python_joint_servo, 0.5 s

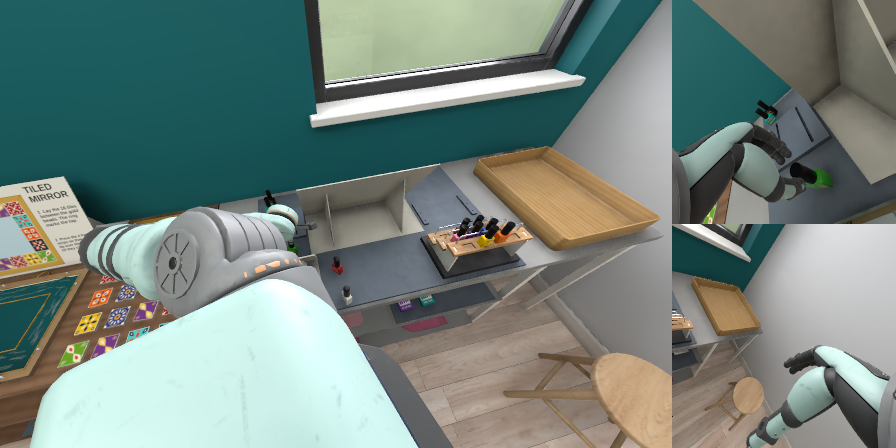R joints 117 73 -75 99 -120 102 -158, 494 -200 558, 0 0 -100, 100 0 0, 81, tips 13 -10 103, 18 89 104, 3 90 105. L joints -52 51 17 130 41 -94 130, 122 541 99, 0 0 -100, -9 -100 0, 29, tips 13 -18 105, 18 -60 105, 3 -60 105. Torso joints 308. Base. Head 60 48. Camera 63 69 674, 29 58 -76, 86 -50 -5
right.servo_j([2.039, 1.267, -1.315, 1.735, -2.100, 1.780, -2.754])
right.gripper.move(0.081)
right.move_thumb(0.013, -0.010, 0.103)
right.move_index(0.018, 0.089, 0.104)
right.move_middle(0.003, 0.090, 0.105)
left.servo_j([-0.907, 0.884, 0.294, 2.275, 0.719, -1.643, 2.261])
left.gripper.move(0.029)
left.move_thumb(0.013, -0.018, 0.105)
left.move_index(0.018, -0.060, 0.105)
left.move_middle(0.003, -0.060, 0.105)
torso.move(0.308)
base.move(0.000, 0.000, 0.000)
head.move(1.045, 0.837)

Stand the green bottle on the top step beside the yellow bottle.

left.servo_j([-0.885, 0.873, 0.243, 2.229, 0.654, -1.579, 2.229])
left.gripper.move(0.030)
left.move_middle(0.003, -0.061, 0.105)
head.move(1.043, 0.836)
